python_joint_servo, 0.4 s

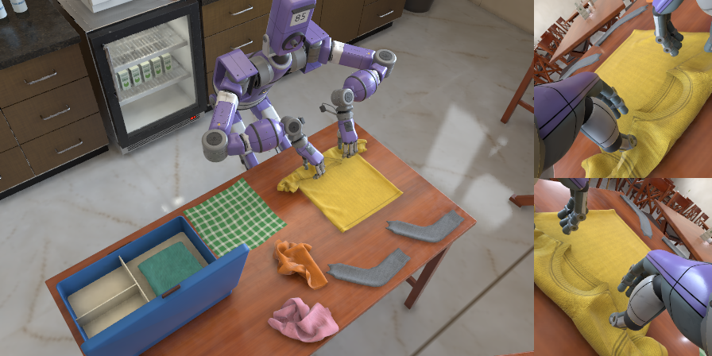R joints 111 54 -79 132 49 -75 61, 486 -104 45, 2 0 -100, 94 33 2, 36, tips 15 21 125, 21 72 126, 4 72 125, -12 73 122. L joints 120 47 -90 131 48 -75 71, 482 65 46, 2 -1 -100, -94 33 -2, 37, tips 15 -21 125, 21 -72 126, 4 -72 125, -13 -73 122. Torso joints 262. Base. Camera 1343 -1045 1486, -49 41 -77, 61 79 3
right.servo_j([1.933, 0.936, -1.386, 2.306, 0.848, -1.307, 1.069])
right.gripper.move(0.036)
right.move_thumb(0.015, 0.021, 0.125)
right.move_index(0.021, 0.072, 0.126)
right.move_middle(0.004, 0.072, 0.125)
right.move_ring(-0.012, 0.073, 0.122)
left.servo_j([2.097, 0.815, -1.569, 2.294, 0.836, -1.303, 1.231])
left.gripper.move(0.037)
left.move_thumb(0.015, -0.021, 0.125)
left.move_index(0.021, -0.072, 0.126)
left.move_middle(0.004, -0.072, 0.125)
left.move_ring(-0.013, -0.073, 0.122)
torso.move(0.262)
base.move(0.000, 0.000, 0.000)

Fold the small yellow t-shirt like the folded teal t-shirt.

right.servo_j([1.886, 0.917, -1.406, 2.294, 0.771, -1.316, 1.126])
right.gripper.move(0.037)
right.move_ring(-0.013, 0.073, 0.122)
left.servo_j([2.044, 0.794, -1.590, 2.281, 0.753, -1.324, 1.297])
left.gripper.move(0.036)
left.move_index(0.021, -0.072, 0.125)
